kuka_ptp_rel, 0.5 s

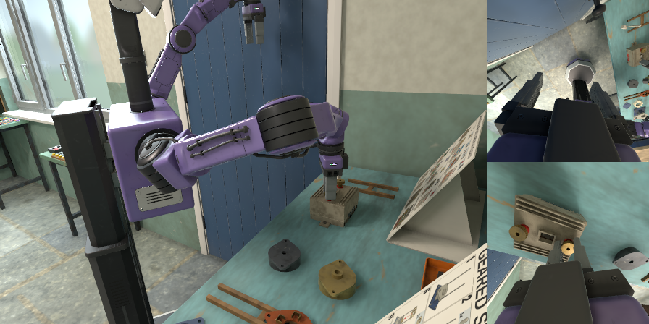R joints 121 45 54 103 -45 -88 98, 507 -214 93, 0 0 -100, -41 -91 0, 24. L joints 153 6 2 35 67 -163 69, 509 299 503, 0 0 -100, 0 -100 0, 94. Torso joints 670. Base. Camera 25 -925 543, 29 88 -37, 94 -34 -8

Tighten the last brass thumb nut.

R: PTP_REL {A1 0.24, A2 -0.11, A3 -0.32, A4 -0.01, A5 0.12, A6 0.25, A7 -0.23}
R: GRIP(39.1)
